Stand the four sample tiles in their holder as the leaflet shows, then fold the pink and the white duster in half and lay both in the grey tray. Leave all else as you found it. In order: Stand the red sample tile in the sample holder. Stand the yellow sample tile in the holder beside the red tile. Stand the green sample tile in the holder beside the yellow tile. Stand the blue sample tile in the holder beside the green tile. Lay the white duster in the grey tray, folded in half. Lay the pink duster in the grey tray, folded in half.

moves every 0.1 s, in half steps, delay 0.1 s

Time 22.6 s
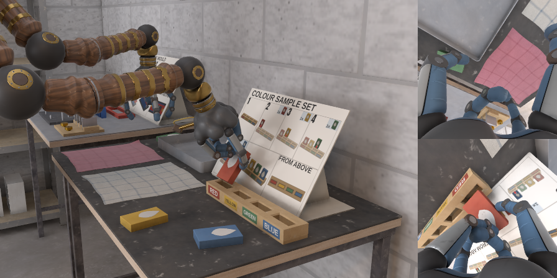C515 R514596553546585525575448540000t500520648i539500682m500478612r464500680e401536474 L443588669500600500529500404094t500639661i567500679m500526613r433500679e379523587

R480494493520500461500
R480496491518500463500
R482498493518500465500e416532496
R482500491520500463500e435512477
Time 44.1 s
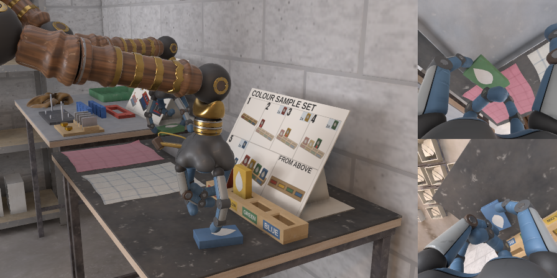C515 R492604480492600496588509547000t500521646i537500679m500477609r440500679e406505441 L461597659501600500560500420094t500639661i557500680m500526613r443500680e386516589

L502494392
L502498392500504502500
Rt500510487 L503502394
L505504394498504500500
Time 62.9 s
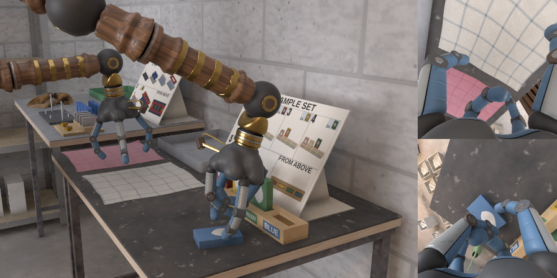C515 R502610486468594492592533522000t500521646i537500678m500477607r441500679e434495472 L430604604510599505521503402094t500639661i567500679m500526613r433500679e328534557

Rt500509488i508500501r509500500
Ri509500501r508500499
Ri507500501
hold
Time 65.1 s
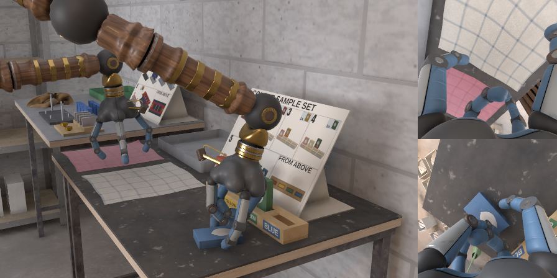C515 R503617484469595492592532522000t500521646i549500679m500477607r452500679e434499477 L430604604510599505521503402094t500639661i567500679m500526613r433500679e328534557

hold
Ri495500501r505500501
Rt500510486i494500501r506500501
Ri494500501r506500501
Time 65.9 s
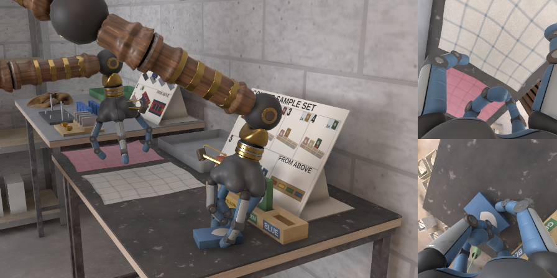C515 R503617484468595492592532522000t500521646i538500681m500477607r462500681e434499477 L430604604510599505521503402094t500639661i567500679m500526613r433500679e328534557

Rr511501496
Rr512501496
Rr513502495
Rt500510486
R496492502
R496484502502500498500
R498472500504500492500
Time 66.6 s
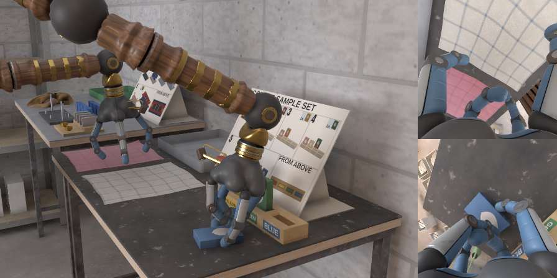C515 R503616485469595493592532522000t500521646i538500681m500477607r463502681e434499477 L430604604510599505521503402094t500639661i567500679m500526613r433500679e328534557

R502462498507498484500
R504458500513496475500
R508454500518496469500e453474398
R516456499522494459500e436482395
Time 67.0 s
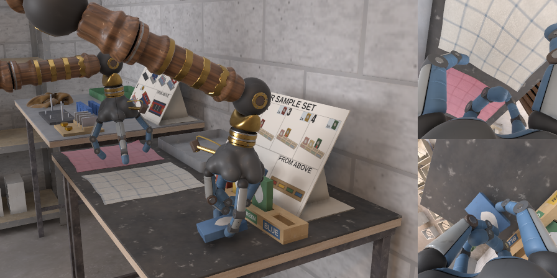C515 R505609485483599498595517526000t500521647i538500681m500477607r464502681e428494460 L430604604510599505521503402094t500639661i567500679m500526613r433500679e328534557

R524462501527492449500e417502396
R528466503529492442500e403524407
R532468502529492440500e398544427
R534468502529492438500e395556445
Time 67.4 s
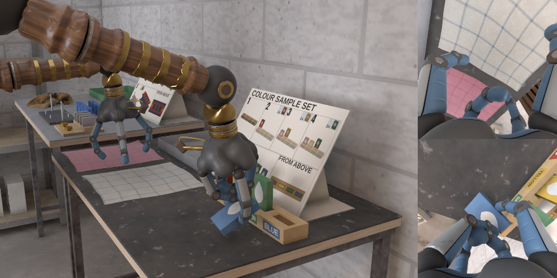C515 R512602485520596517592475531000t500521647i538500681m500477607r464502681e411493437 L430604604510599505521503402094t500639661i567500679m500526613r433500679e328534557

R532472502529494436500e400568465
R532472504527494435500e401576483
R534474504525496435500e418578502
R530480502517498445500
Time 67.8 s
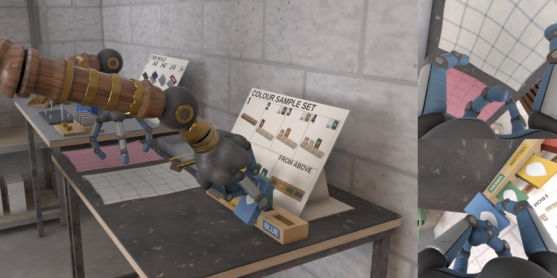C515 R521595486559573536568432526000t500522646i538499681m500477607r464501681e389506429 L430604604510599505521503402094t500639661i567500679m500526613r433500679e328534557

R520488503512500461500
R516492503509500472500e479546527
R516494503509500476500e472570547
R516494505509500476500e465590568
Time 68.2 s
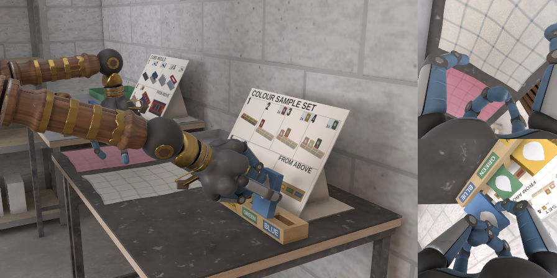C515 R527592487575551542547414520000t500521647i538499681m500477606r464501681e381516432 L430604604510599505521503402094t500639661i567500679m500526613r433500679e328534557

R518498509507500474500e471600590
R523500511507500474500e485594605
R523506513507500476500e500578608
R519514513505500482500e511558594
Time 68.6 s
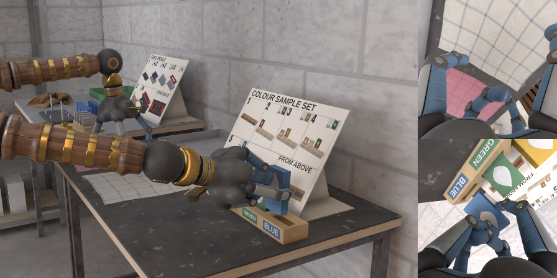C515 R533592488582534545531406514000t500522646i538498681m500477607r464501680e375535449 L430603604510599505521503402094t500639661i567500679m500526613r433500679e328534557

R513518513503500488500e518534569
R506512508502502492500e514516537
R500504502
hold
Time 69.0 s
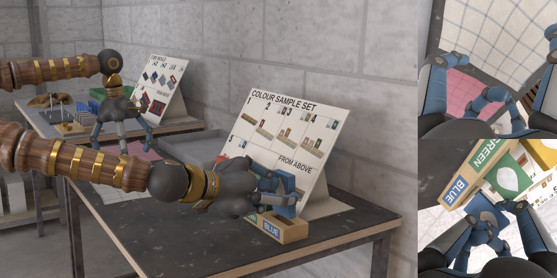C515 R536596490585526546523403512000t500521647i539498681m500477606r464501680e377543463 L430604604510599505521503402094t500639661i567500679m500526613r433500679e328534557

hold
hold
hold
hold
R498496502502500500500
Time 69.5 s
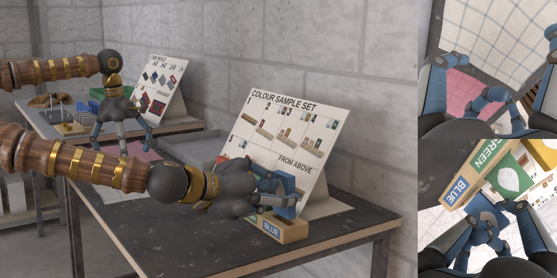C515 R536596490585526546523403512000t500522646i539498681m500477607r464501680e377544463 L430604604510599505521503402094t500639661i567500679m500526613r433500679e328534557

R498500502
R496506502504498500500
R496510502506498500500
R498516500
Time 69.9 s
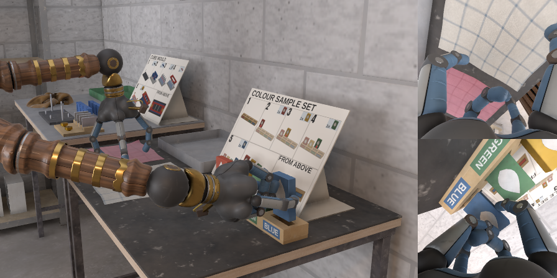C515 R536597490585525547523403510000t500521647i539498681m500477606r464501680e378544465 L430604604510599505521503402094t500639661i567500679m500526613r433500679e328534557

R498520502502500500500
R498522502
R498522502
R498516502
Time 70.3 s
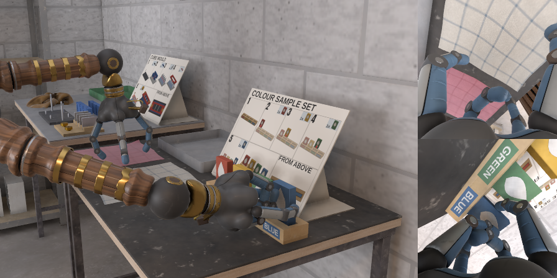C515 R537603490584524548523403508000t500522646i539498681m500477606r464501680e381544468 L430604604510599505521503402094t500639661i567500679m500526613r433500679e328534557

R496508502
R496500500
hold
hold
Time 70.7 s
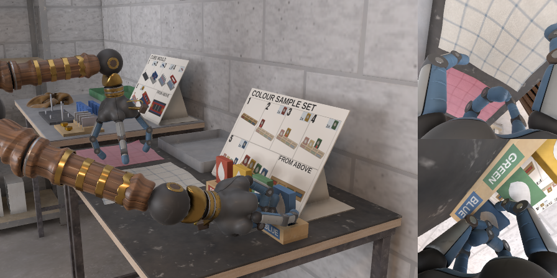C515 R536605490585524548523403508000t500522647i539499681m500477606r464501680e382545470 L430604604510599505521503402094t500639661i567500679m500526613r433500679e328534557

Ri505502499m500499503r494500499
Ri505503499
Ri506504499
R498498502t500508488i506503499r492500500
Ri505502499r491500501
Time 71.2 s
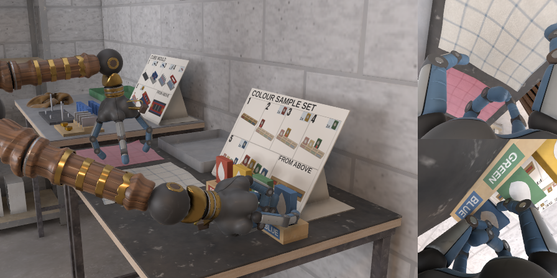C515 R537605490585524547523403509000t500522645i542501680m500477606r459501679e382544470 L430604604510599505521503402094t500639661i567500679m500526613r433500679e328534557

Ri504499498r490500501
R496496502t500509488i502497499r492500501
Ri500494500
Ri498493501
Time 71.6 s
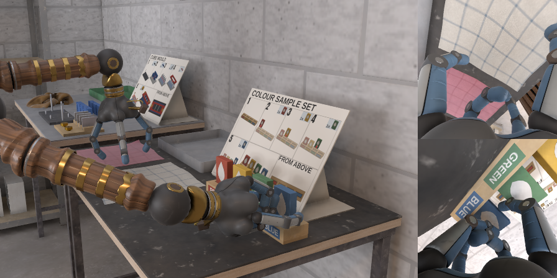C515 R537605490585524548523403508000t500522646i544502678m500477606r448501680e383544470 L430604604510599505521503402094t500639661i567500679m500526613r433500679e328534557

Ri495495501
Ri495499501
Ri498503500r499500499
Rt500508488i501504500 Li490500500r510500500
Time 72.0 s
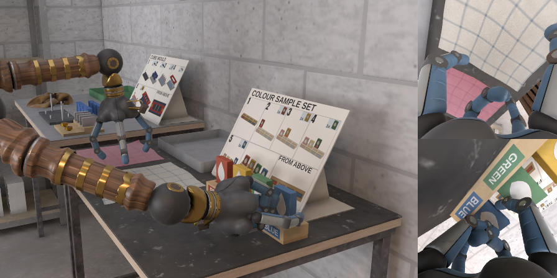C515 R537605490584524548523403508000t500522645i541495679m500477606r446501681e383544470 L430604604510599505521503402094t500639661i567500679m500526613r433500679e328534557

Ri502505500 Li495500502r505500502
Ri502502500 Li495500502r505500502
Rt500509488 Li495500502r505500502
Li495500502r505500502
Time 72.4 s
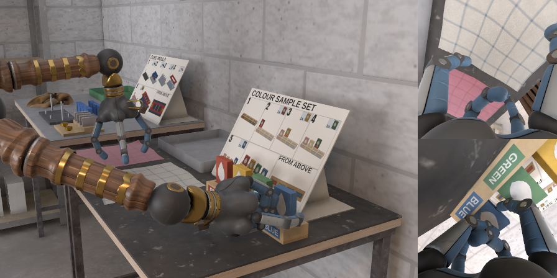C515 R537605490585524548523403508000t500522645i542500679m500477606r446501680e383544470 L430604604510599505521503402094t500639661i562500681m500526613r439500681e328534557

Li494500502r506500502
Li493500501r507500501
Li491500500r509500500
Li490500499r510500499
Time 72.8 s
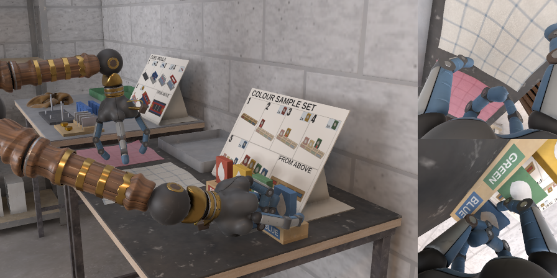C515 R537605490585524548523403508000t500522646i542500679m500477605r445501680e383544470 L430604604510599505521503402094t500639661i555500683m500526613r446500683e328534557

Rt500508488 Li490500499r510500499
Li490500499r510500499
Li491500499r509500499
Rt500509488 Li491500498r509500498
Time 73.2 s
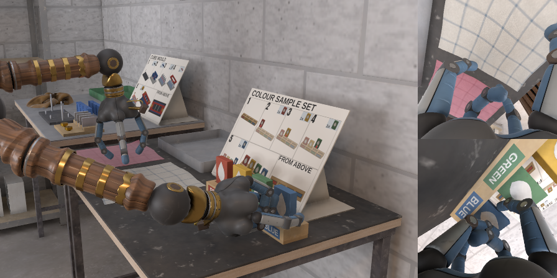C515 R537605490585524548523403508000t500522645i542500679m500477606r445501680e383544470 L430604604510599505521503402094t500639661i542500682m500526613r458500682e328534557

R496496500 Li490500498r510500498
R490494499 Li491500498r509500498
R484492497r500499499 Li493500499r507500499
R472488497494498502500 Li496500499
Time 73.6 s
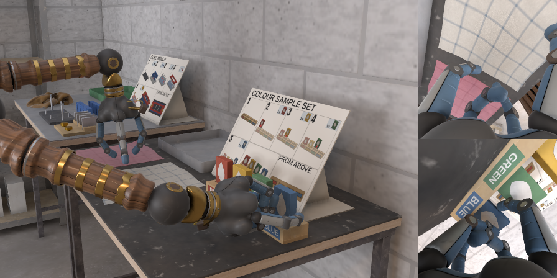C515 R536605490585525547523403509000t500522646i542500679m500477605r445501680e382545470 L430604604510599505521503402094t500639661i531500680m500526613r469500680e328534557

R458484500486496503500e454504470
R444480509480492503500t500508488e440508471
R439478517474490505500e437508475
R437478527470490506500e442500467
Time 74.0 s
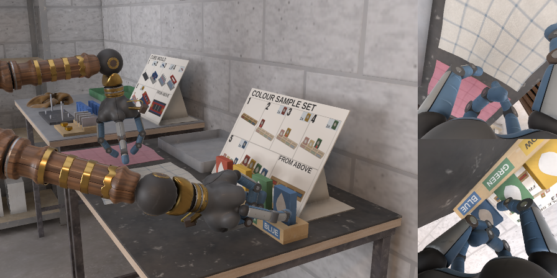C515 R528603490583531547525405518000t500522645i542500679m500477606r446500679e371547465 L430604604510599505521503402094t500639661i527500679m500526613r473500679e328534557

R438480535466486506500t500509488e452488454
R440482539462484508500e465478446
R436482545460482508500e477466437
R431482552458478510500e481472451
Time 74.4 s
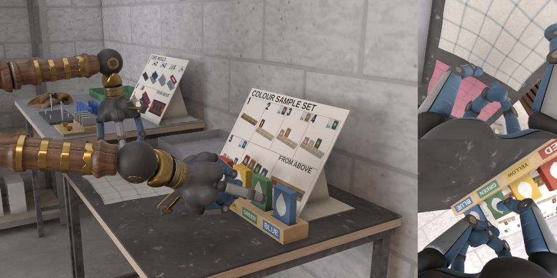C515 R515599497577546544526414543000t500522646i542500679m500477605r446500679e358545456 L430604604510599505521503402094t500639661i527500679m500526613r473500679e328534557

R427484556455474512500
R423484562451470513500
R419486566449466515500t500508488
R422490570449462519500
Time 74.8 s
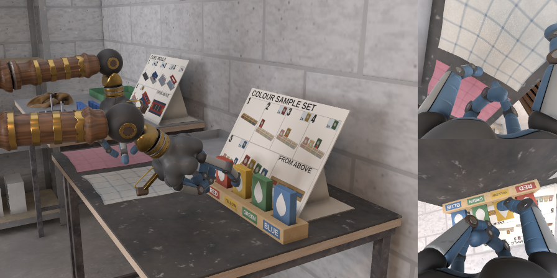C515 R499597508566565538521436574000t500522645i542500679m500477606r446500679e354542449 L430604604510599505521503402094t500639661i527500679m500526613r473500679e328534557

R424494570451460521500
R426498572455458520500
R430502576457456522500t500509487
R432504578459454524500t500509487
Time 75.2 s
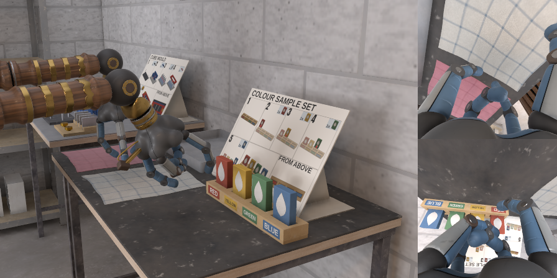C515 R481596523546585527503468595000t500522645i542500679m500477605r446500679e365534443 L430604604510599505521503402094t500639661i527500679m500526613r473500679e328534557

R434506580463452524500t500509488
R434512582469454526500m500499504
R436518579473460523500 L496500502
R442522575479468519500e575496560 L496506498
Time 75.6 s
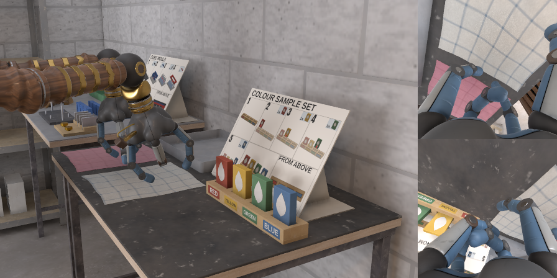C515 R466599539524596514474492596000t500522645i542500679m500477605r446500679e388526446 L430604604510599505521503402094t500639661i527500679m500526613r473500679e328534557

R447528567485476515500 L496512494
R455534552491484511500 L495520490
R462536540496492506500 L495528486
R471534526 L497530486
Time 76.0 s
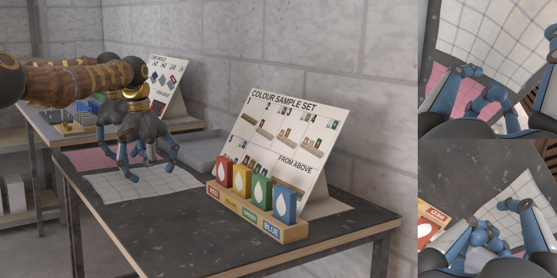C515 R455606553511599505456500590000t500522646i542500679m500477605r446500679e400527457 L429607602510599505521503402094t500639661i527500679m500526613r473500679e327534557

R481528515500498500500 L497526488
R488518507 L496518492
R492510504 L496510496
R496504502 L498504500
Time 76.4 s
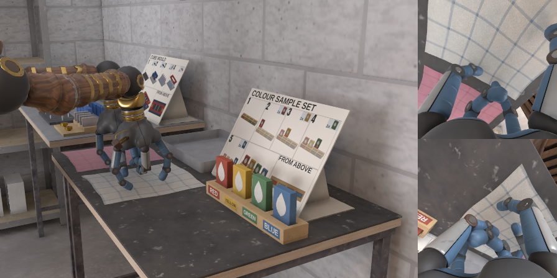C515 R451612557510599505455500589000t500522646i542500679m500477605r446500679e399530461 L429612600510599505521503402094t500639661i527500679m500526613r473500679e326535557

hold
hold
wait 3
R500498500
hold
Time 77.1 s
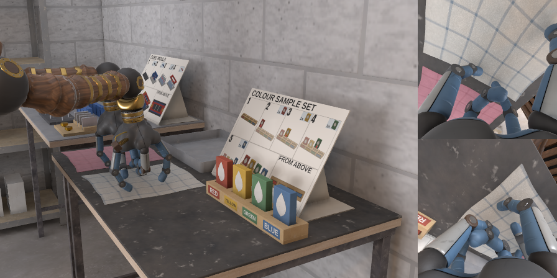C515 R450613557510599505455500589000t500522646i542500679m500477605r446500679e399530461 L429613599510599505521503402094t500639661i527500679m500526613r473500679e325535557

hold
hold
Ri495500500r505500500
Ri494500501r505500502
Rr505500502
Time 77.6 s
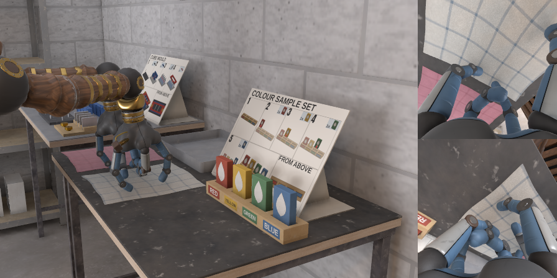C515 R451613557510599505455500589000t500522645i541500679m500477605r447500679e399530461 L429613599510599505521503402094t500639661i527500679m500526613r473500679e325535557

Ri494500501r505500501
Ri494500500r505500501
Ri493500499r505500501
Ri493500499r506500501
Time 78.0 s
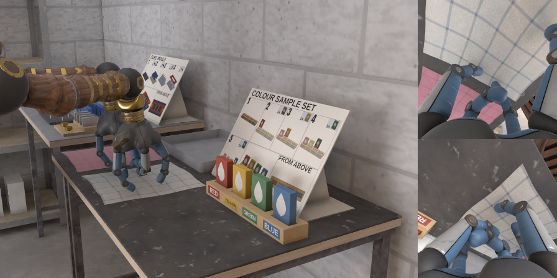C515 R451613557510599505455500589000t500522646i534500680m500477605r453500681e399530461 L429613599510599505521503402094t500639661i527500679m500526613r473500679e325535557

Rr507500500
Rr508500500
Rr509500499
Rr509500498
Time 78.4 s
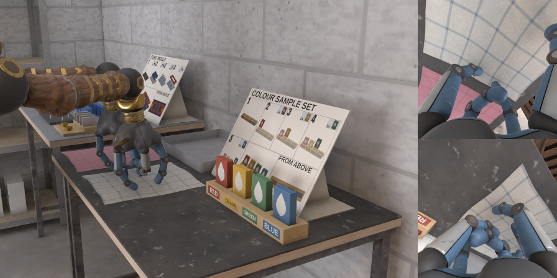C515 R451613557510599505455500589000t500522645i528500679m500477605r461500681e399530461 L429613599510599505521503402094t500639661i527500679m500526613r473500679e325535557

Rr510500498
R498500502
R498504502r504500499 L498504502500502500500
R498508502 L500508502
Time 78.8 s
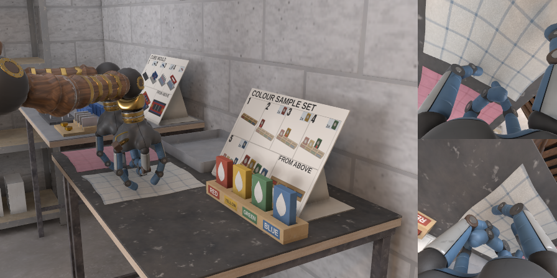C515 R451613557510599505455500589000t500522646i527500679m500477605r472500680e399530461 L429613599510599505521503402094t500639661i527500679m500526613r473500679e325535557

R498514502500502500500 L500514502
R498516502 L500516502
R498512500 L498514502
R498508500 L498506502
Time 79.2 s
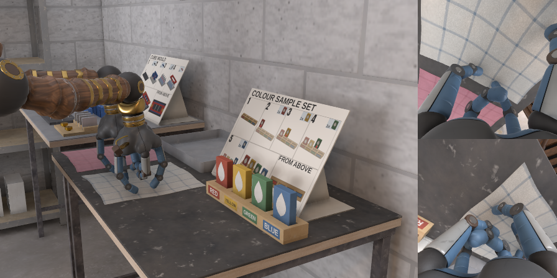C515 R451616557509599505456500590000t500522645i527500679m500477605r473500679e398531462 L430616600509599505520503402094t500639661i527500679m500526613r473500679e326536558

L498504500
Lr499500500
hold
hold
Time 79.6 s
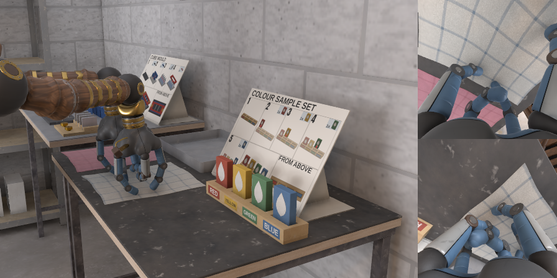C515 R451617557509599505456500590000t500522646i526500678m500477605r473500679e398531462 L429617599509599505520503402094t500639661i527500679m500526613r474500678e326536559

R500502502 L500504502
R502502504 L502504504
R508502508m500499504 L510506507
R517502511 L519508511
R529504515 L531508516500502496500
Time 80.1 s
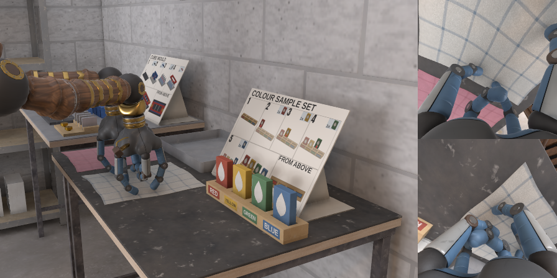C515 R451617557509599505456500590000t500522645i528500679m500477605r473500679e399531463 L430617600509599505520503402094t500639661i527500679m500526613r471501678e328536559

R537506520 L539508522r504499500
R543506522 L541510524r506497500
R541506522i495501499 L541510524r506494500
R539504520i494501499 L541510524r506492500
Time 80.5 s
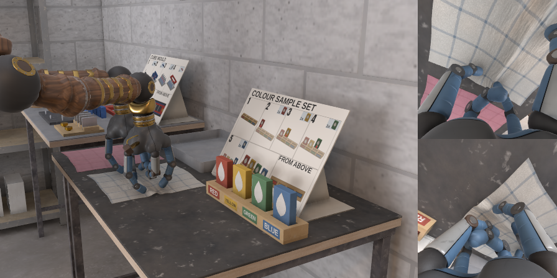C515 R458617561508600504456500590000t500522645i532499680m500477605r473500679e404530468 L437617603508600504519502402094t500639661i527500679m500526613r468502679e335535561

R537504520i494501499 L539510522r506491500
R527502517500500500500 L529508519500500498500r507491499
R516502509498500504500i497500500 L519506515498500502500r508493499
R504498504496500506500 L506504508496500506500r508496498
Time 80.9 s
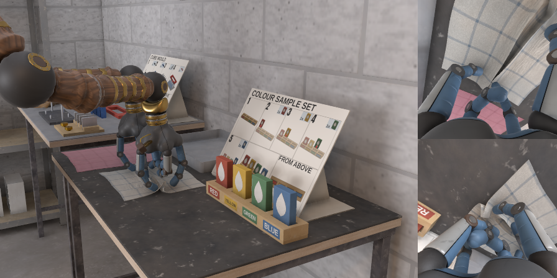C515 R465617564507600504456500590000t500522646i528500679m500477604r473500679e409529473 L444617606507600504519502402094t500639661i527500679m500526613r471498680e344534564

R494494498494500508500i499499500 L494500500496500508500r506500498
R488496497494500508500 L488498499496500504500r502504498
R486498497 L486498497498500502500r497505500
R488500497 L490500497r495503501
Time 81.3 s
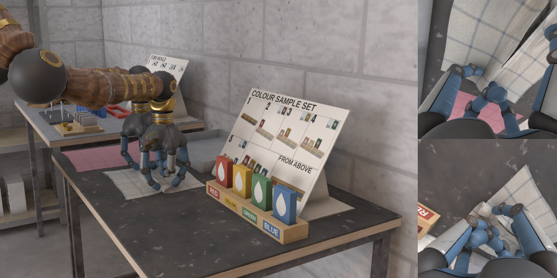C515 R465617564500600500456500590000t500522645i527500679m500477605r473500679e412528476 L444617607501600501520500402094t500639661i527500679m500526613r479497678e348532565

R494500498500500500500 L494502498
Lr497500501
L498502500
hold
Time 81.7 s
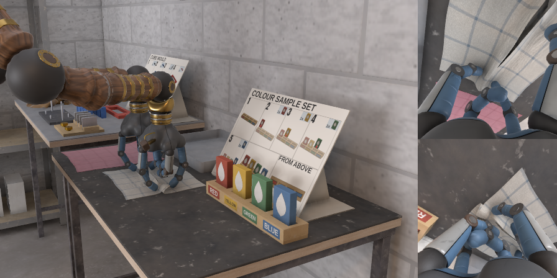C515 R464617563500600500456500590000t500522646i527500679m500476604r473500679e411528476 L443617606501600501520501402094t500639661i528500679m500526613r474500679e347532565

hold
Li494500500r506500500
Rt500508489
hold
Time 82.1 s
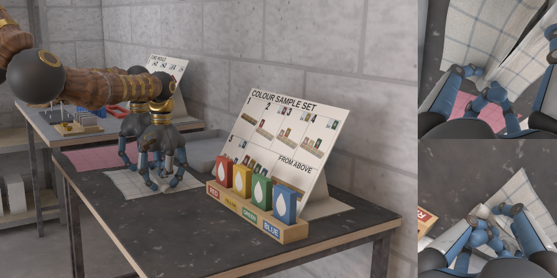C515 R464617564500600500456500590000t500522645i527500679m500477605r473500679e411528476 L443617606501600501520501402094t500639661i527499680m500526613r475500679e347532565

Li494501500r506500500
Lr506500500
Rt500509488 Li494501500r506500500
Lr507500499
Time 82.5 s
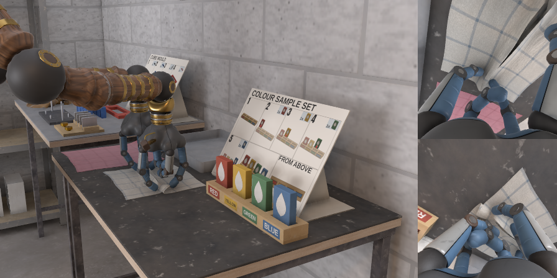C515 R464617564500600500456500590000t500522646i527500679m500476604r473500679e411528476 L444617606502600501520501402094t500639661i525499681m500526613r483500679e347532565

Rt500509487 Li493501499r508500497
Li492501498r509500496
Rt500508489 Li492501498r509500496
Rt500508489 Li491501497
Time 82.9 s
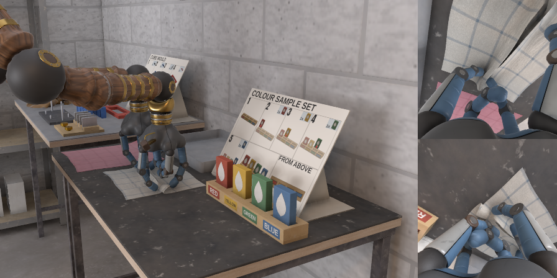C515 R464617564500600500456500590000t500522645i527500679m500477605r473500679e411528476 L444617606502600501520501402094t500639661i524499682m500526613r492500676e347532564

Li490501497
hold
Li490501496
Rt500509488 Li489501496
Rt500509487i494500500r506500500
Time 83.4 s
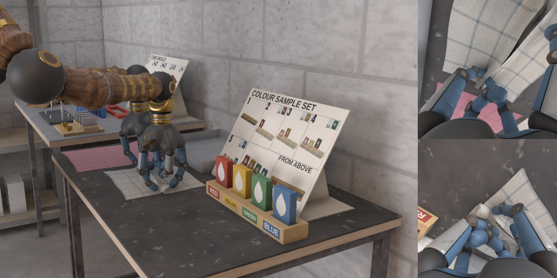C515 R464617564500600500456500590000t500522646i527500679m500477604r473500679e411528476 L444617606502600501520500402094t500639661i522499682m500526613r496500675e347532564

Li490501496
Ri494500500r506500500 Li489501495
Rt500508489i494500500r506500500
Rt500508489i494500500r506500500
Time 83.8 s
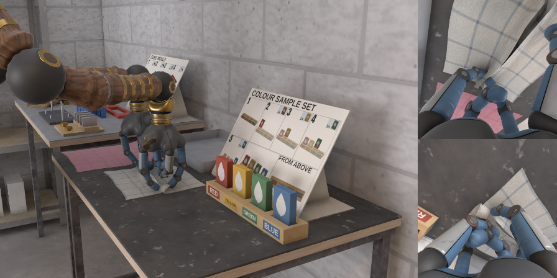C515 R464617564500600500456500590000t500522644i522500679m500477605r478500679e411528476 L444617606502600501520500402094t500639661i520499681m500526613r496500675e347532564

Ri494500500r506500500 Li490501495
Ri492500498r507500498
Ri491500497r509500497 Li490501496
Rt500509488i490500496r509500496 L496504500498500502500
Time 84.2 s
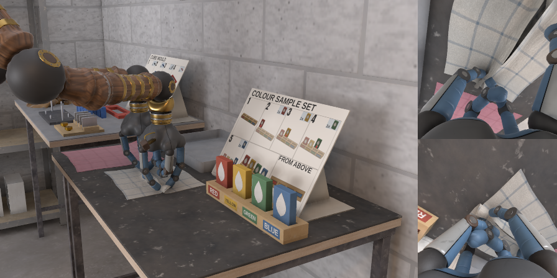C515 R464617563500600500456500590000t500522645i517500680m500477604r485500679e411528476 L444617606502600501520500402094t500639661i518499680m500526613r495501675e347532565

Rt500508488i490500495r510500496 Li490500496
Rt500507490i490500495r508499496 L494504500i489501495
hold
Rt500507489 Li489501495
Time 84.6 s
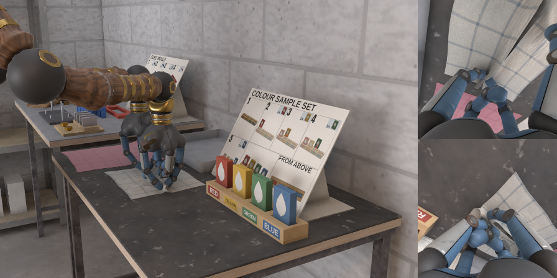C515 R464617564500600500456500590000t500522644i511500678m500477605r491500677e411528476 L444617606501600500520500402094t500639661i516499680m500526613r494501676e348532565

Rt500508489r506500497
Rt500508489
Rt500508488
R496490500t500509488 L494496500i489501494
R494478500 L492484500
R494460500t500507489 L492464500i489501494
